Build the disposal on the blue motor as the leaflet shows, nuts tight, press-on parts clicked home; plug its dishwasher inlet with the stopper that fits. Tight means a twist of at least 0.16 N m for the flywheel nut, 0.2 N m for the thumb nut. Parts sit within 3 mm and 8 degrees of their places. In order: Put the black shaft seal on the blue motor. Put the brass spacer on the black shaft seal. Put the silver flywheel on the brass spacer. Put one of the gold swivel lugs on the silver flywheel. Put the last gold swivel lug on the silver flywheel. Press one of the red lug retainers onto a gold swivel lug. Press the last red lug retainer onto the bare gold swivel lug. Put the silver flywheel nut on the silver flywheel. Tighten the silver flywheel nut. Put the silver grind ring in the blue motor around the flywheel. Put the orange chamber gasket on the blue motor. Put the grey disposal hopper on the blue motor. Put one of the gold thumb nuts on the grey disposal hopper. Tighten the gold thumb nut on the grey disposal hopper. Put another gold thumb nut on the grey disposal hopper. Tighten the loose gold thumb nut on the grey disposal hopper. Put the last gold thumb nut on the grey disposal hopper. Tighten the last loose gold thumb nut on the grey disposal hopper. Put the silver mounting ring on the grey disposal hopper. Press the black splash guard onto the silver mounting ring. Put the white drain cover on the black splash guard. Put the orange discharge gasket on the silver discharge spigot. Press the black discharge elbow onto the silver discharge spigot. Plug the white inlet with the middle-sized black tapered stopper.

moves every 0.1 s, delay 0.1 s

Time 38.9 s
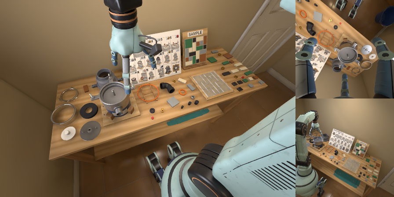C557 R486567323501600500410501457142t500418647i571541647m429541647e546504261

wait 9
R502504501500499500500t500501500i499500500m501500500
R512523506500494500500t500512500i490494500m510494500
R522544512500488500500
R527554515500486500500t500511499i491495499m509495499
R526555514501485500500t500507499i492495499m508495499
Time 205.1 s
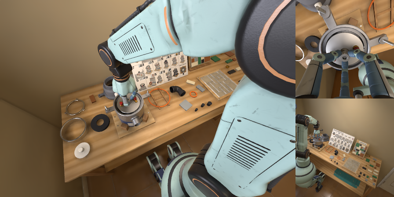C557 R475612324500600500588500453020t500482647i515509647m485510646e533508274

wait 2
Rt500509496i489494495m509493496
R500499500t500503499i496498499m503498499
Rt500499500i501500500m499501500
Rt500497500i503501500m497502500
Rt500495499i504502499m496502499
Rt500492499i506504499m493504500
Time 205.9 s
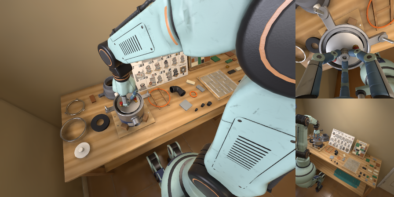C557 R475612324500600500587500451024t500480647i517510647m483511646e533508274

Rt500494499i507505499m496502500
Rt500497500i507505500m497501501
Ri506504501
R500499500t500501500i505503501
R500497500500498500500i504503502
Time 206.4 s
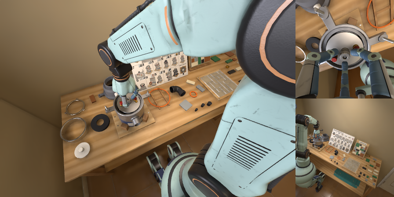C557 R475612324500600500587500451036t500473646i522513645m478513647e533508274

R501495500500487500500
R501495500500473500500
R500497500500459500500i501500501
R500499500500449500500i498498500
R500500500500445500500i497498500
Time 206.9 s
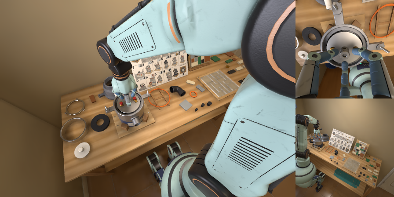C557 R475610324500600500599500486039t500474646i526516647m477513647e534507274

R500500500500445501500i497498499
R500500500500445501500
R500500501501444501500
R500500500501444500500
R500500500500445500500
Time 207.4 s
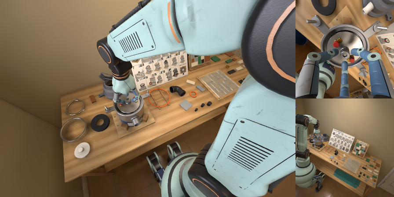C557 R475610324500600500562500578036t500474646i523513646m477513647e534507274

R500500500500444500500
R500500500500444500500
R500500500500445500500
R500500500500444501500
R500500500500445501500
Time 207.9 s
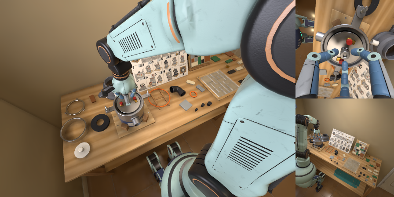C557 R476610324500600499464501593036t500474646i523513646m477513647e533507274

R500500500501445500500
R500500500501444500500
R500500500500444500500
R500500500500445500500
R500500500500445501500
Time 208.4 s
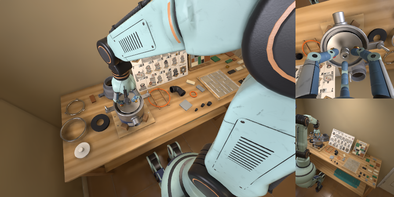C557 R476610324500600499401500517036t500474646i523513646m477513647e534507274

R500500500501445501500
R500500500501445500500
R499500500501444500500
R500500500500445500500
R500500500500445500500
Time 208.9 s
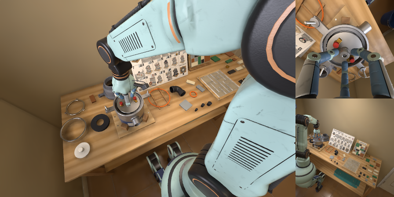C557 R475610324500600500436500423036t500474646i523513646m477513647e534507274

R500500500501445500500
R500500500501446501500
R500501500500448501500
R500504500500462500500
R500507500500480500500
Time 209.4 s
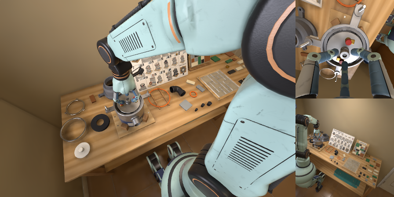C557 R475610324500600499531499405036t500474646i523513646m477513647e533507274

R500506500500492500500
hold
hold
hold
Rt500504500i496498500m505497500
hold
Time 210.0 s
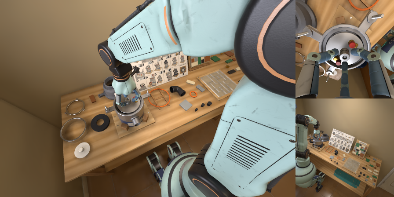C557 R475612324500600499548499412036t500474646i523513646m478513647e533508274

Rt500504500i496498500m505497500
Rt500504500i496498500m505497499
Rt500504500i496498500m505497500
Rt500504500i496498500m505497500
Rt500499500i496497500m500500499
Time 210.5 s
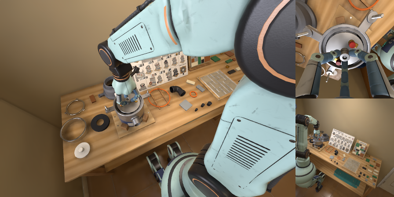C557 R475612324500600499548499412023t500480647i517510647m484509647e533508275

Rt500503499i496497498m505497497
Rt500508497i491494495m510494494
Rt500508497i491495495m511494495
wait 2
R500500500500512500500
R500500500500534500500
R500500500500549500500
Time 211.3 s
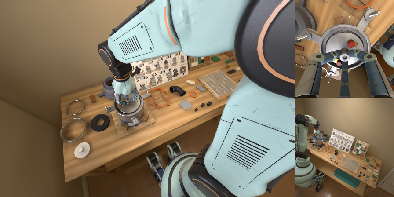C557 R475612324500600499536499407021t500481646i516509646m485509646e533508274

R500500500500554500500t500507497i490495495m510493495
R500500500499555499500t500508496i489495494m511492494
R500500500499555499500t500509495i487494493m512491493
R500500500500555500500t500510495m513492493
R501500500500555500500
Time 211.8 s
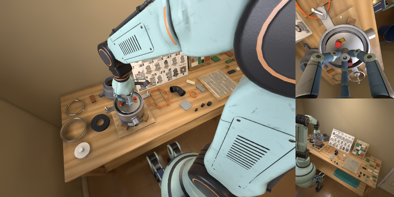C557 R475612324500600500440500420020t500481646i516509646m485508646e533508274

R501500500499555500500
R500500500499555500500
R500500500499555499500
R500500500499554499500
R500500500500555500500
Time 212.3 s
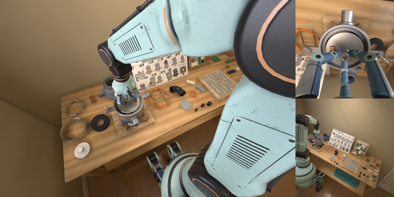C557 R475612324500600499400500509020t500481646i515509646m485509646e533508275

R501500499500555500500
R500500499499554500500
R500500500499555500500
R500500500500555500500
R500500499500555500500
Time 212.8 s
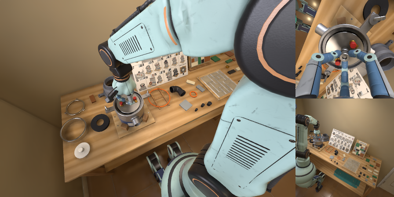C557 R475612324500600500456500590020t500482646i516509646m485509646e533508274

R500500499499555500500
R500500500499554500500
R500500500499555500500
R500500500500555500500
R500500500500554499500
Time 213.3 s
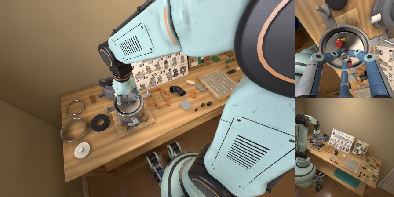C557 R476612324500600499554501584020t500482646i516509646m485509646e533508275

R499500500499554500500
R499500500499555500500
R500500500500555500500
R500500500500555500500
R500500500500554500500
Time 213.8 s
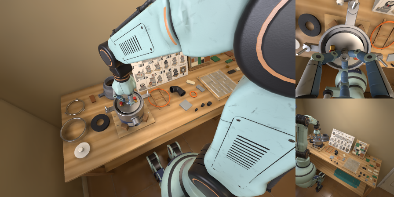C557 R476612324500600500600500498020t500482646i516509646m485509646e533508275

R500500500500543499500
R500500500500520499500
R500500500500505500500t500508497i490495495m511492494
Rt500506498i492496496m509493495
hold
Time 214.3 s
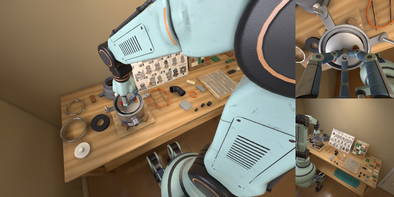C557 R475612324500600500587500451020t500481646i516509646m485509646e533508275

Rt500503499i496498498m505497498
Rt500501500i499500500m501500500
R500499500t500498500i502501500m498501500
Rt500496500i503502500m497502500
Rt500494500i505503500m494504500
Rt500495500i506504501
Ri507504501
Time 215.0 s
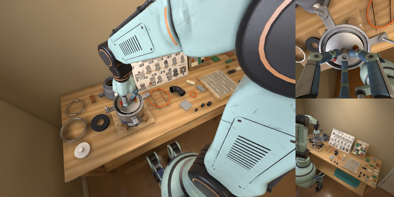C557 R475612324500600500587500451029t500476647i518511645m480511647e533508274

Ri507504501m498501500
R500499501i507504501
R500498501i507504502
R501496501500494500500
R501494500500483500500i506503502
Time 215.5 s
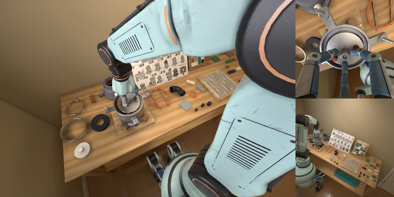C557 R475611324500600500588500452036t500474646i523513646m478513647e533508274

R501495500500470500500
R500498500500456500500i500499500
R500500500500447500500i496498499
R500500500500444501500
R500500500500445501500
